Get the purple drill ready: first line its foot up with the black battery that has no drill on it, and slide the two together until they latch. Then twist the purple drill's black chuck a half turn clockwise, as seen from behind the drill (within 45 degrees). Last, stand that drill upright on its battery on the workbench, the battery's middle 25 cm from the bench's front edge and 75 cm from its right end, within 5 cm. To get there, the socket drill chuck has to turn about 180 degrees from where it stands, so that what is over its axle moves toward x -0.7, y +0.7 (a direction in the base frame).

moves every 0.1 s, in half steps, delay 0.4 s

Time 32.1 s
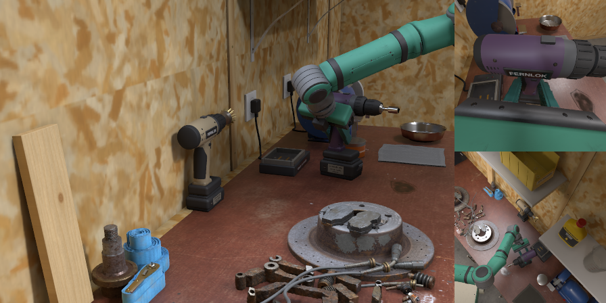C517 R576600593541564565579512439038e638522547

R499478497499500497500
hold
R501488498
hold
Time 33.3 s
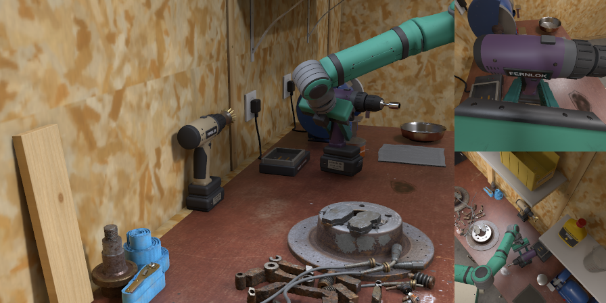C517 R576598593541564565579512439038e639521547

R498494496
hold
hold
hold
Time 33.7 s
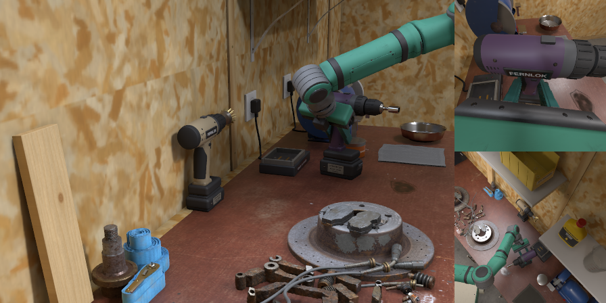C517 R576600594541564565579512439038e638522547

R501500498500500500540
R501500498500500500540
R499500497500500500540
R501502498500500500512
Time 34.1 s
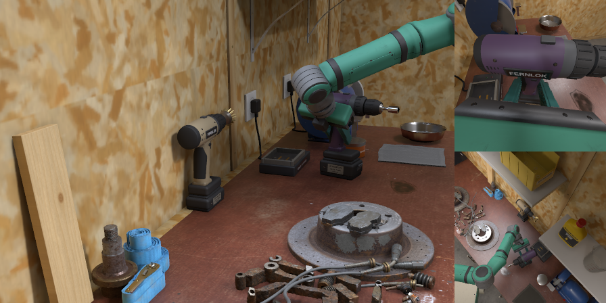C517 R576600593541564565579512439038e638522547

hold
R498502499
R494498494502498501500
R493492486506496506500
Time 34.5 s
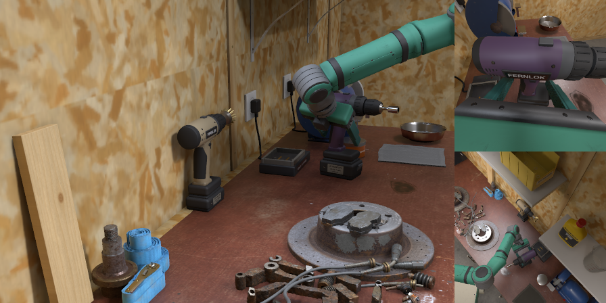C517 R577600594541564565579512439088e639522547

R489482476512492511500
R484474466521486519500e520474499
R482472459529480524500e529472500
R481474456534472528500e532480502
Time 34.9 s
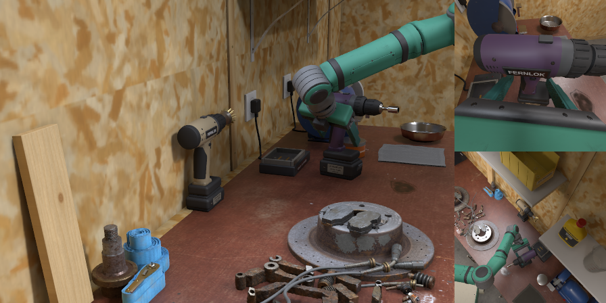C517 R575600592538563567579515441088e639521547

R481478456537464532500e537486503
R482482459534460532500
R485484461529458532500
R488484463525454531500
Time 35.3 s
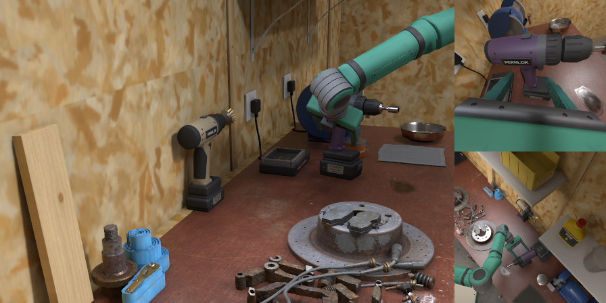C517 R572594585520554582582536456088e643517547

R496484466521452530500
R508480469516452530500e615522504
R525476476509454530500e648518495
R548470482502456530500
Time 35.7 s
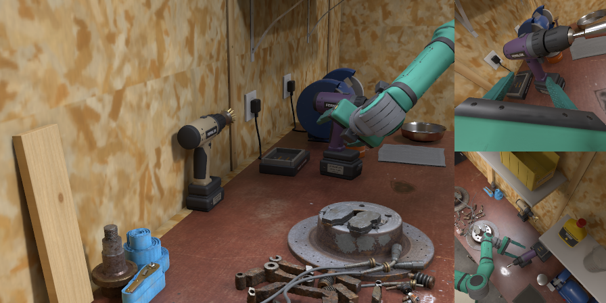C517 R568590574476530592576565499088e656515549

R568466488497460529500
R589462497494466527500
R594464503494472523500e666472420
R588468508497480519500e635482419
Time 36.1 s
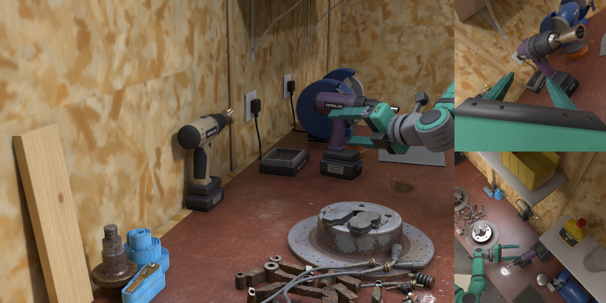C517 R574585568441514579554580526088e685516547

R570474510499486516500e602496433
R548482508501490510500
R524490504501494506500
R509494504
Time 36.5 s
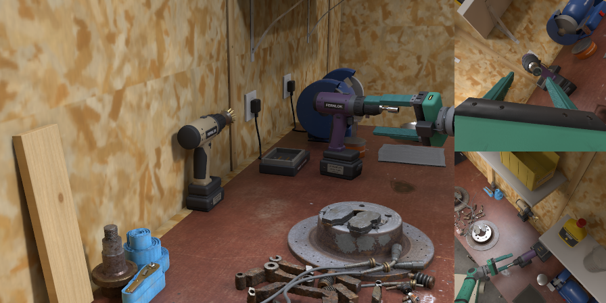C517 R593577568424504565532589532088e720511531

hold
R499500502
hold
hold
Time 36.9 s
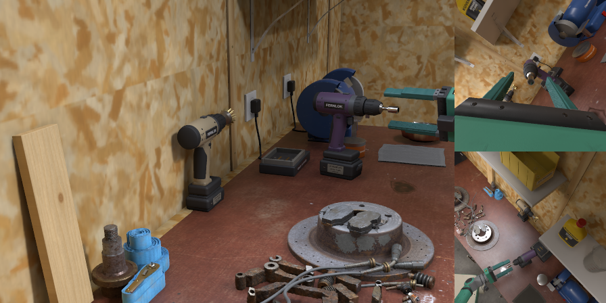C517 R600575569421500561526591533088e730511524

R498500499
R497500498
hold
R502500501
hold
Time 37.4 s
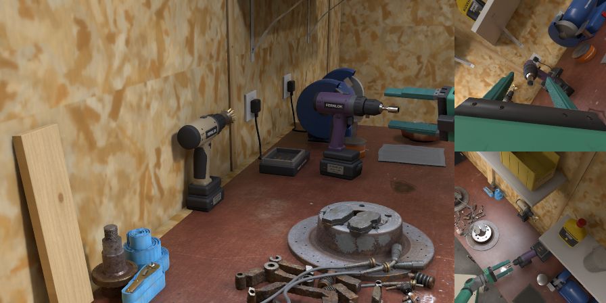C517 R600575569421500561526591533088e729512524

R498500499
R496500499500500500493
R489500502
R482500509500500500486
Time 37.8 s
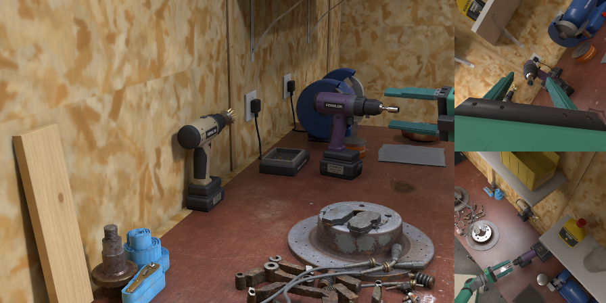C517 R600575569421500561526591533088e730512524

R472500520
R465500527
R470500528
R477498521
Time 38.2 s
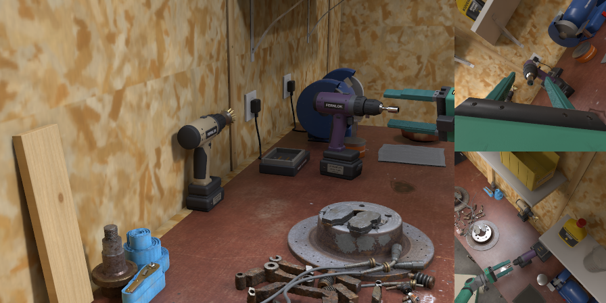C517 R599575569421500561526591533081e729512525

R484498513e481496511
R489500505
R496500502
hold
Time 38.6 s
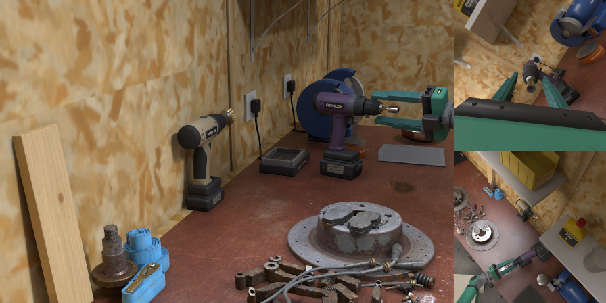C517 R591575575421500561526591533067e722514530

R500500500500500500460
R500500500500500500460
R500500500500500500460
R500498500500500500490
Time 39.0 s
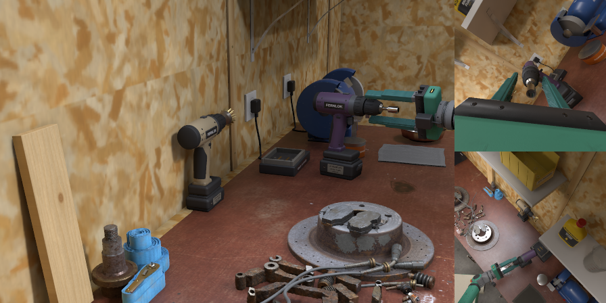C517 R589575576421500561526591533067e720513531

R500496500504500498490
R500496500519500486490
R500496500539500471500e492488502
R500496500559500455500e494494501
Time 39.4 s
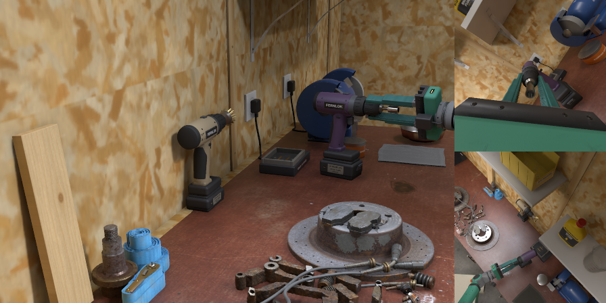C517 R589575576421500561526591533040e721513531

R500498500573500445500e486486503
R500498500578500441500e486486503
R500496500580500441500e497496501
R500496500581500439500e500502500
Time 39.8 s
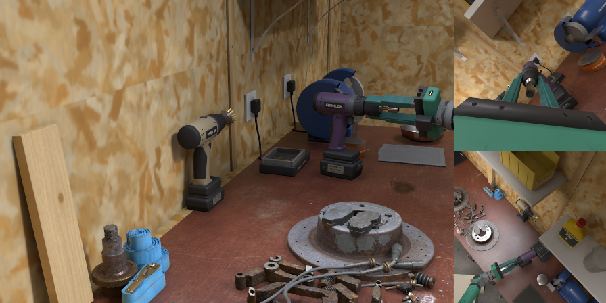C517 R589575576421500561540576551040e719511531

R500496500581500439500e503502499
R500496500580500441500e503504499
R501498498579500439500e503504499
R501498498580500441500e503504499
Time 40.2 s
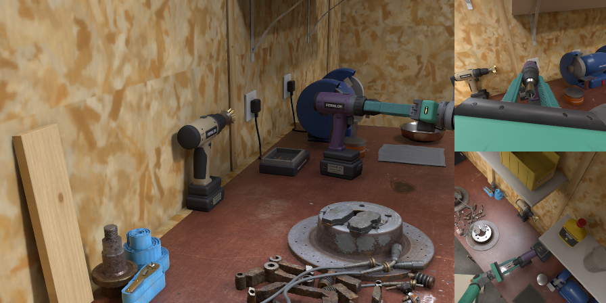C517 R589575577421500561561511579040e717509532

R500498500580500441500e503504499
R498496499580500438500e503502499
R498498499580500438500e503504499
R498498499579500439500e496496502
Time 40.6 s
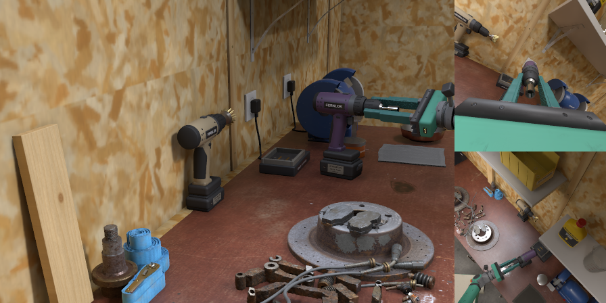C517 R589575577421500561551446567040e717509532

R500498500578500441500e494492501
R500498500565500449500e483482503
R500498500548500464500
R498498499525500481500
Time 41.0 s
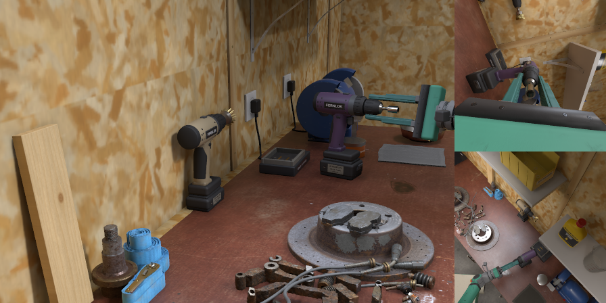C517 R589575576421500561508401510040e717509532

hold
hold
R500498500500498500540
R500498500500498500540
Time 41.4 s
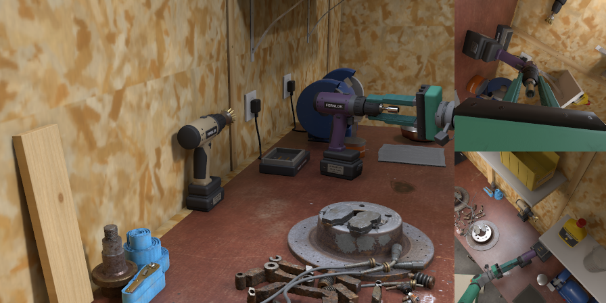C517 R589575576421500561475409468040e713505533

R500500500500500500535
hold
hold
hold
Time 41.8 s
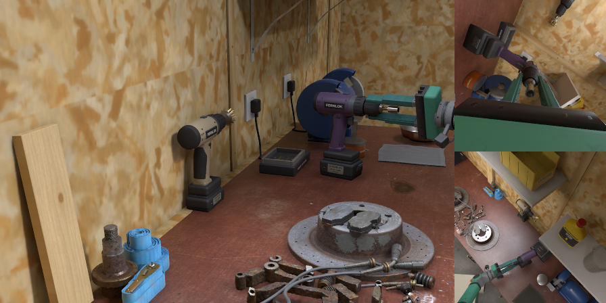C517 R589575576421500561474409467067e713505533

R499500502
R502496511494500501500
R506492528487498501500e523490484
R506490552476496503500e534492477
R503490572464496507500e545508475
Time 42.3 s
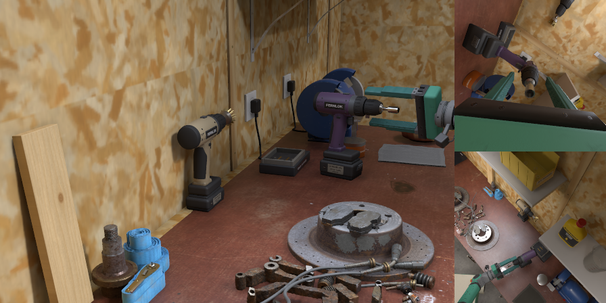C517 R589575576421500561474409467086e713505533

R494500578455494503500e534508482
R486512575450490496500e512502493
R477524557450486486500e495502504
R476532537451484477500e491516513
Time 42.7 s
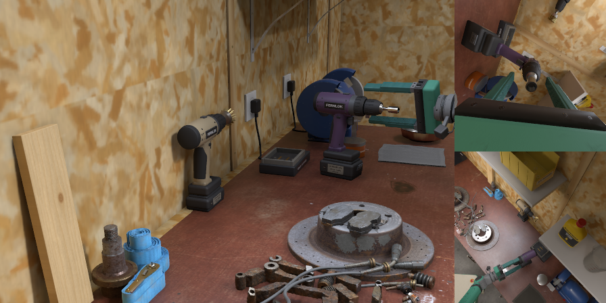C517 R590573583420505560476406476086e717504530

R476534518451482472500e489534519
R484532509452480471500e481546528
R489530502451480470500
R489526495448478473500
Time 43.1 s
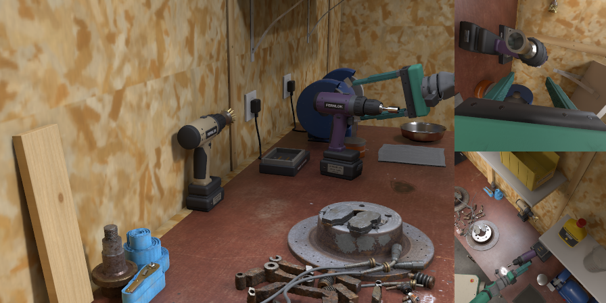C517 R587576599417527548474404509086e721506528

R489522491446478473500
R493520488441480473500
R493514486440480475500
R494512487441482477500
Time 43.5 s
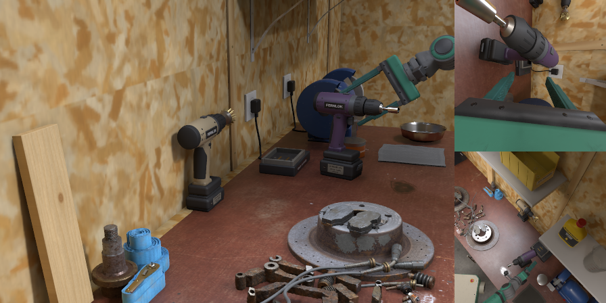C517 R583582602421558520452421537086e716514534

R494512484446484481500
R493510481452488482500
R499510487464492488500
R496508488478494493500
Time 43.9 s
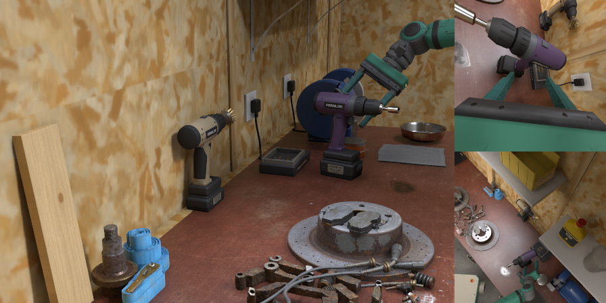C517 R581586600435572474430458558086e687524547

R495506489489498495500
R493504493
R498500499
hold
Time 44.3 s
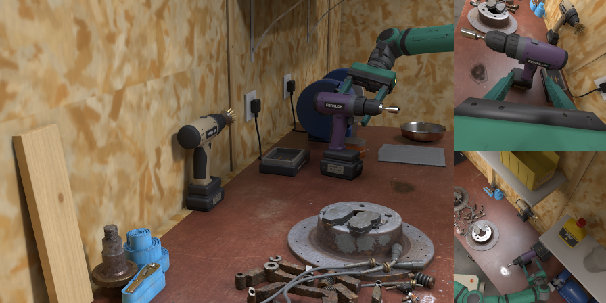C517 R581588597445565447423485561086e667533551

hold
hold
R504500501
R508500503
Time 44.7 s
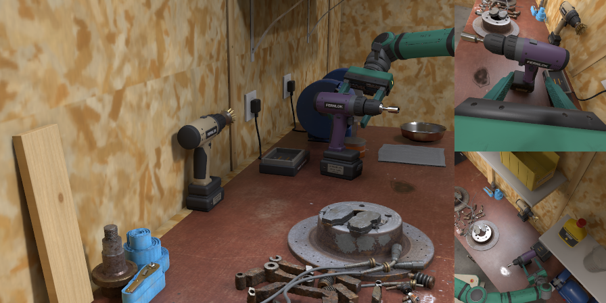C517 R579589596447564445422488561086e665533551

hold
hold
hold
R494508494500500500497
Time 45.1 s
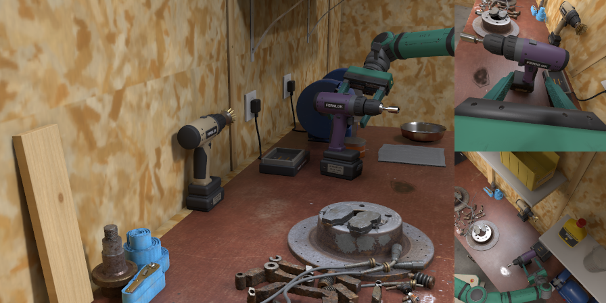C517 R580589596447564445422488561086e665533551

R487518484500500500478
R476530472e510500499
R467538463
R465540462
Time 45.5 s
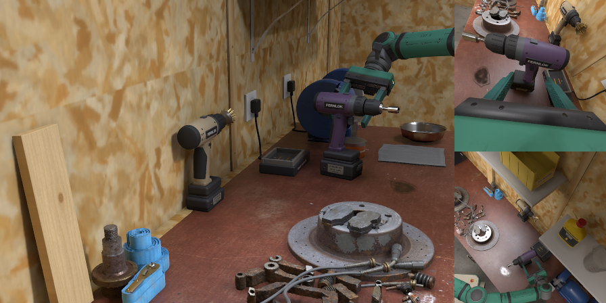C517 R580589596447564445422488561086e665533551

R471534468
R480522480
R491512489
hold
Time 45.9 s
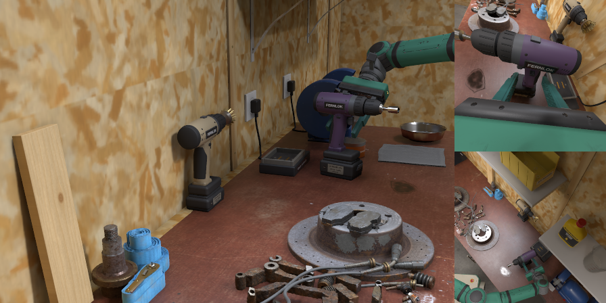C517 R574596589447564445422488561064e668534551

hold
R500500500500500500460
R500500500500500500460
R500500500500500500460
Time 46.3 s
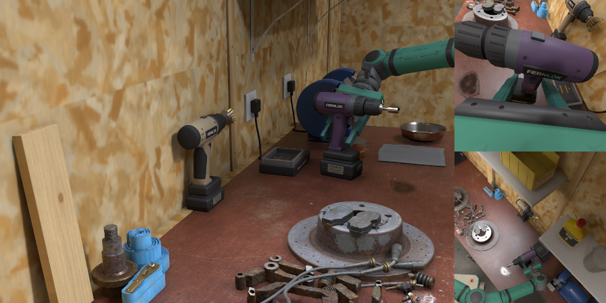C517 R570601585447564445422488561064e669536551

R501500498500500500490
R501498498500500500490
R501486498500500500490
R501472498
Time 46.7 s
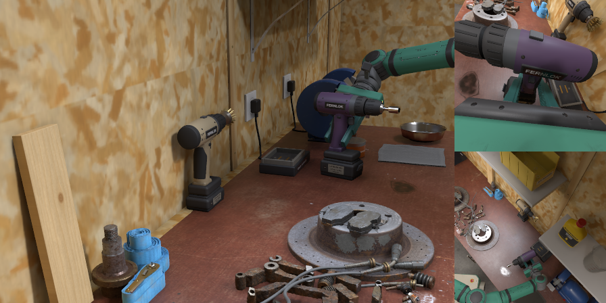C517 R570601585447564445422488561038e669536551

R500456500
R499454502
R502462504
hold
hold
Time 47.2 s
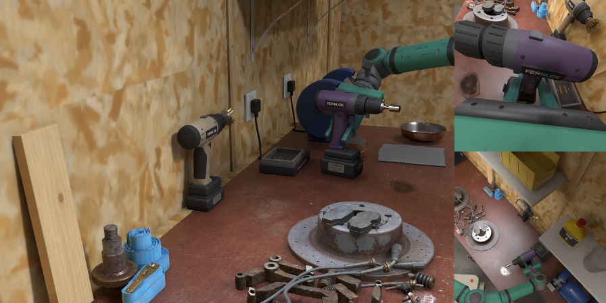C517 R570597585446564445422487561038e670534551

hold
hold
hold
R501490498
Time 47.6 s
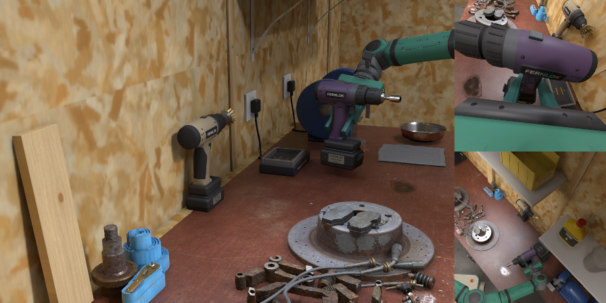C517 R570593586446564445422487561038e670532551

R499490497497500498500
R498490499
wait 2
R501492488
R499492473
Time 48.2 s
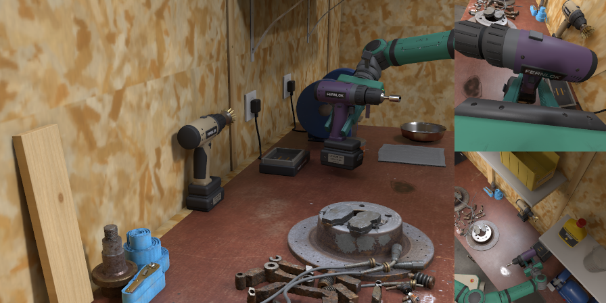C517 R570593585447564445422488561038e670532551

R496490452e535478494
R494488433e543472493
R492488415e547470491
R489490404e543472490
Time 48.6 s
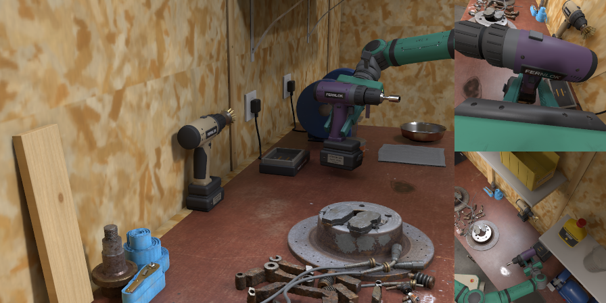C517 R569593582447564445422488562038e672531551

R489496404e534478492
R491506412e526486493
R496514430e515494496
R497518450e508502498
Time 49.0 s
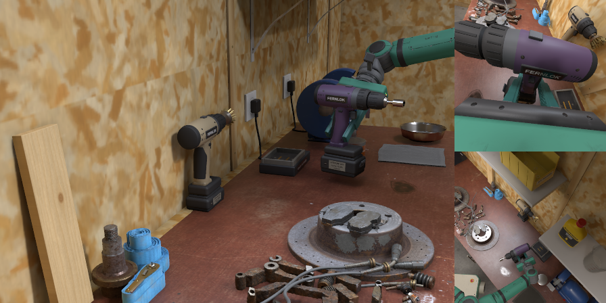C517 R567593567446564446422488562038e680527549

R501518474e502508501
R501514491e496510502
R503506499e496506502
Re497502501
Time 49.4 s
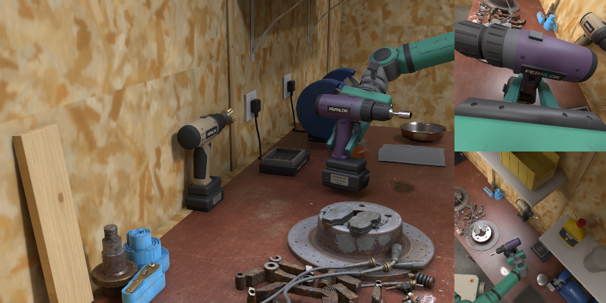C517 R565597549447564445422488562038e687524548

R503494499
hold
hold
hold
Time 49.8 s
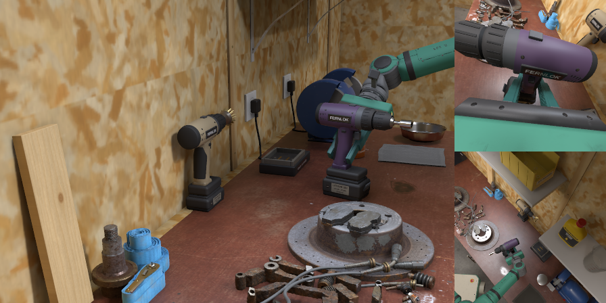C517 R565600548447564445422488561038e687526548

hold
R499500497500500500540
R499500497500500500540
R498502499500500500540
R502504501498500499520
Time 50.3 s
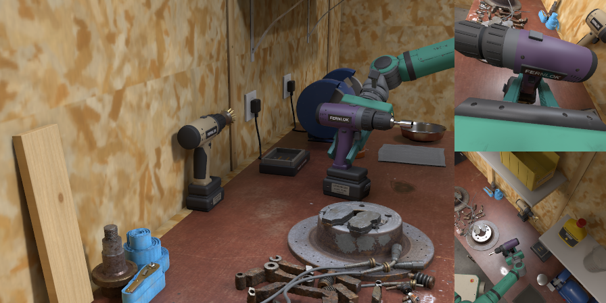C517 R565600548447564445422488561038e687526548

hold
R501502498500500500500
R503496502
R507490507
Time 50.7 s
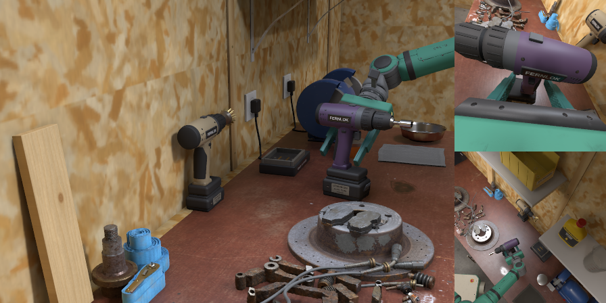C517 R565600547447564445422488561087e686526548

R513478516
R522464524
R533452534e517472492
R538444540
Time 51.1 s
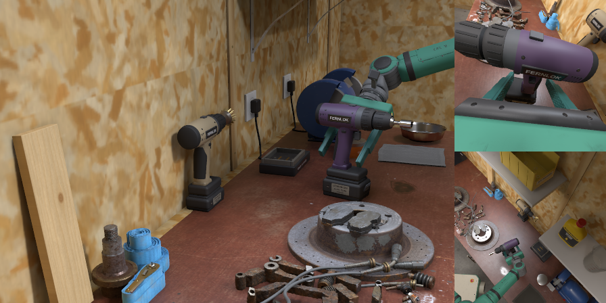C517 R565600547447564444422489561088e687526548

R538444540
R533450537
R527460528
R519474518
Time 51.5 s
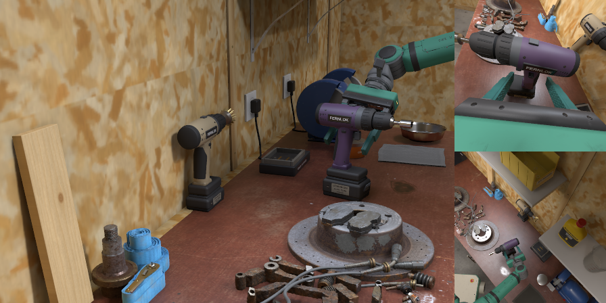C517 R570593553447564444422489562088e690522547

R508486510
R502494504
R502498501
hold
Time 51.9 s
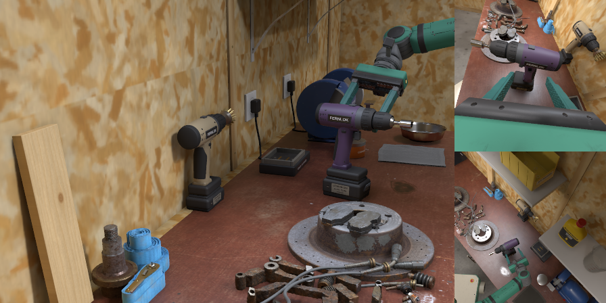C517 R578581561447564444422488561088e693517545

hold
hold
hold
hold
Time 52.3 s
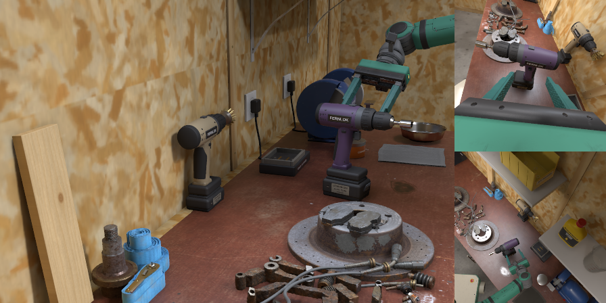C517 R579580562447564444422489561088e693517545

hold
R500500500
R497500498
R495500497
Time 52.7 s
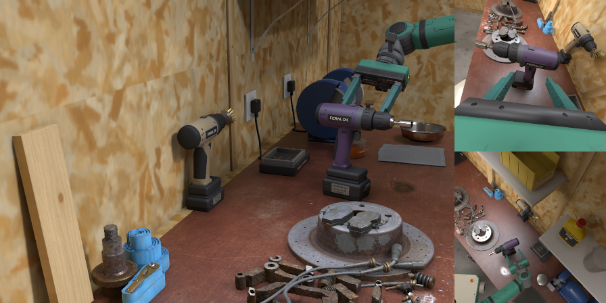C517 R579580562447564444422489561088e693517545

hold
hold
hold
hold
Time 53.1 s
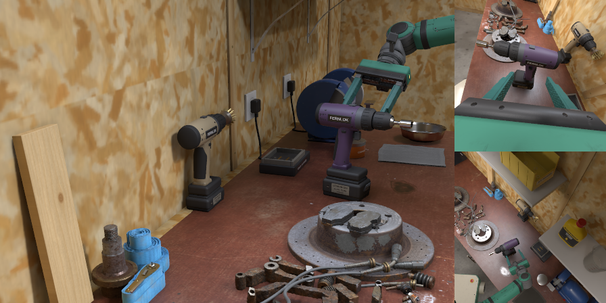C517 R579580562447564444422489561088e693517545

hold
hold
hold
hold
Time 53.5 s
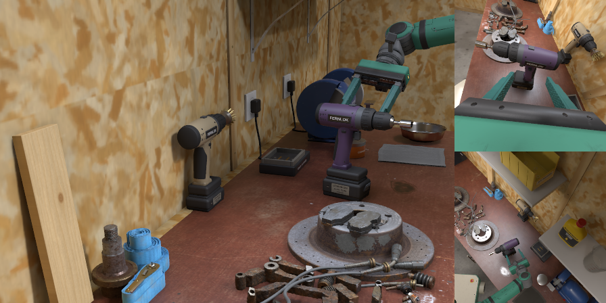C517 R579580562447564444422489561088e693517545

hold
R502500501
done
